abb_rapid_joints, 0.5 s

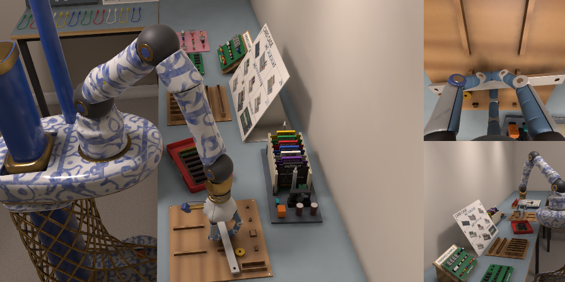R joints 35 43 -4 114 7 24 -105, 383 -261 21, 0 0 -100, 50 86 0, 16, tips 0 -14 143, 7 -2 145, -24 12 146. Torso joints 577. Base. Camera 320 -1063 1003, 5 78 -63, 100 -9 -3
MoveAbsJ [35.4,42.6,-4.2,114.1,7.1,23.6,-104.8], vmax, fine, tool0;
g_MoveTo 15.8;
Set_thumb [0.0,-13.8,143.1];
Set_index [7.1,-2.1,144.5];
Set_middle [-23.8,11.8,146.5];
Set_torso [577.1];
Set_base [0.0,0.0,0.0];

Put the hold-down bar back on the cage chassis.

MoveAbsJ [31.0,35.6,-5.5,114.3,6.4,30.5,-100.1], vmax, fine, tool0;
g_MoveTo 0.8;
Set_thumb [0.0,-10.8,141.7];
Set_index [-6.4,-3.8,137.3];
Set_middle [-8.7,4.8,140.3];
